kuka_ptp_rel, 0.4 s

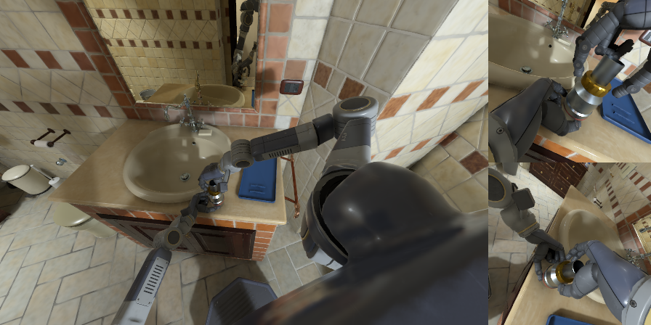R joints 57 90 -113 110 66 -34 24, 455 -148 121, -1 -1 -100, 76 65 -1, 56, tips 15 11 124, 24 82 125, 6 83 126, -10 40 66, -21 39 59. L joints 27 18 -72 76 57 -21 26, 458 -138 28, -11 -86 -50, -99 13 0, 32, tips 15 -14 124, 15 -79 125, 6 -45 63, -10 -42 56, -22 -41 51. Torso joints 708. Base. Head -35 48. Camera 99 -46 669, 55 -38 -75, -57 -82 0

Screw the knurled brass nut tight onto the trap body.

R: PTP_REL {A1 -0.47, A2 -2.41, A3 2.42, A4 -9.21, A5 34.34, A6 -3.63, A7 -52.01}
L: PTP_REL {A1 0.01, A2 0.21, A3 -0.56, A4 -0.89, A5 1.53, A6 0.85, A7 -1.29}
L: GRIP(17.1)
SET_torso({t1 4.6})
